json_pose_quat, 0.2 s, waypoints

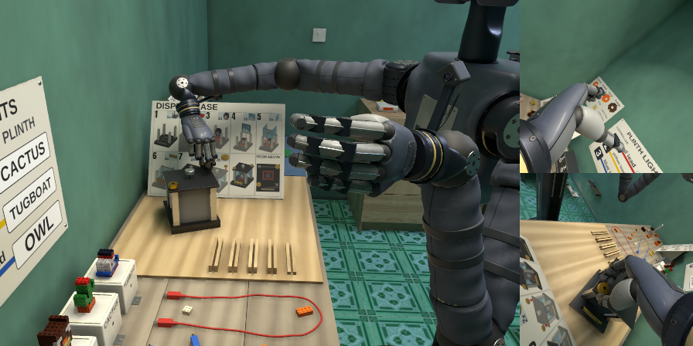R 572 -343 153, 0 1 -100, -36 93 0, 24, tips 15 27 125, 24 66 125, 6 66 125, -10 40 66, -21 39 60. L 517 364 481, 95 -28 14, -25 -95 -21, 96, tips 15 12 123, 21 -106 124, 4 -106 125, -13 -107 122, -28 -104 102. Base. Camera 643 765 608, -19 -90 -40, -98 19 3
{"right": {"position": [0.572, -0.343, 0.153], "rotation": [0.002, -0.185, 0.983, 0.003], "gripper": 0.024, "thumb": [0.015, 0.027, 0.125], "index": [0.024, 0.066, 0.125], "middle": [0.006, 0.066, 0.125], "ring": [-0.010, 0.040, 0.066], "little": [-0.021, 0.039, 0.060]}, "left": {"position": [0.517, 0.364, 0.481], "rotation": [0.026, 0.634, -0.163, 0.755], "gripper": 0.096, "thumb": [0.015, 0.012, 0.123], "index": [0.021, -0.106, 0.124], "middle": [0.004, -0.106, 0.125], "ring": [-0.013, -0.107, 0.122], "little": [-0.028, -0.104, 0.102]}, "base": [0.000, 0.000, 0.000]}

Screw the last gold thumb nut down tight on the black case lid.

{"right": {"position": [0.572, -0.344, 0.153], "rotation": [-0.003, 0.040, 0.999, -0.002], "gripper": 0.005, "thumb": [0.016, 0.038, 0.122], "index": [0.023, 0.062, 0.124], "middle": [0.006, 0.061, 0.123], "ring": [-0.010, 0.040, 0.063], "little": [-0.020, 0.039, 0.057]}, "left": {"position": [0.517, 0.363, 0.481], "rotation": [0.025, 0.633, -0.164, 0.756]}}
